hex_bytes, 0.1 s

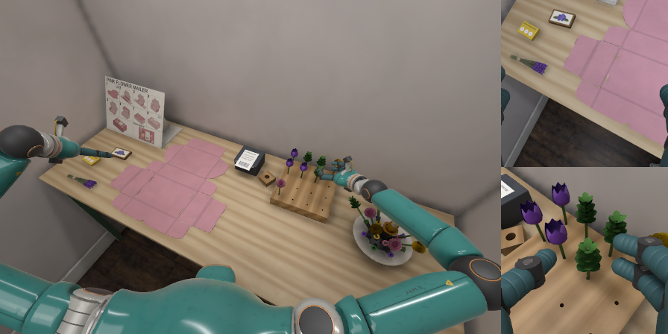R 292 701 577, -30 51 81, 94 0 35, 47, tips 0 -33 146, 12 32 146, -12 31 146. L -538 512 502, -18 77 62, 97 23 -1, 126, tips 0 75 145, 12 -74 147, -12 -74 147. Base. Camera 898, -1 76 64, 100 2 0

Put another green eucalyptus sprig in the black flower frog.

8008008008008008009FA800800800800800800800800800800800800800800800000800800800800800800800800800800800800
